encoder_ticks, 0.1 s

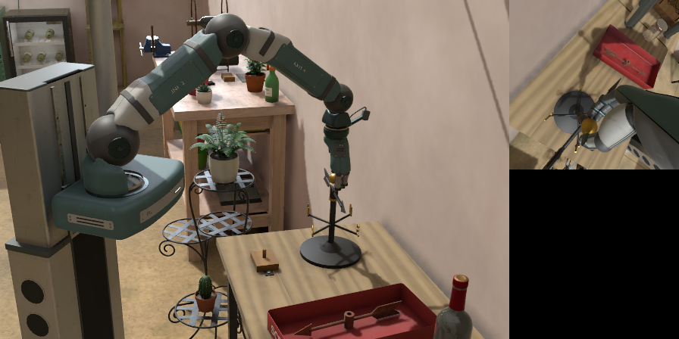R joints -46 47 80 54 111, 459 456 239, -26 54 -80, 34 -72 -60, 33, tips 14 22 125, 24 71 126, 6 71 125. Torso joints 657. Base. Camera 776 -1085 897, -31 87 -38, 94 34 0
1521,2578,2956,2661,3309,33,14,22,125,24,71,126,6,71,125,657,0,0,2048

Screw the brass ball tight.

1531,2614,2889,2692,2958,34,15,22,125,24,70,126,6,71,125,656,0,0,2048
